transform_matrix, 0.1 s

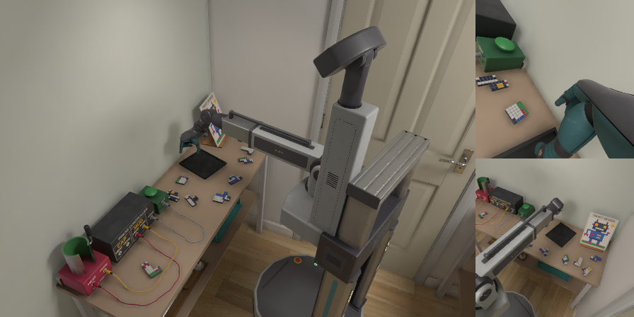R 729 177 163, 0 0 -100, 73 69 0, 44, tips 15 4 122, 15 91 122, 6 36 87, -9 31 78, -18 32 70. Base. Camera -411 1045 1227, 53 -58 -62, -73 -68 1
matrix: -0.687 0.727 0.000 0.729 0.727 0.687 -0.002 0.177 -0.001 -0.001 -1.000 0.163; gripper: 0.044; thumb: 0.015 0.004 0.122; index: 0.015 0.091 0.122; middle: 0.006 0.036 0.087; ring: -0.009 0.031 0.078; little: -0.018 0.032 0.070
base: 0.000 0.000 0.000

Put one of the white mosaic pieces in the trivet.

matrix: -0.856 0.517 0.001 0.730 0.517 0.856 -0.003 0.193 -0.002 -0.002 -1.000 0.138; gripper: 0.032; thumb: 0.015 0.004 0.121; index: 0.015 0.089 0.122; middle: 0.006 0.037 0.087; ring: -0.009 0.031 0.077; little: -0.018 0.033 0.070
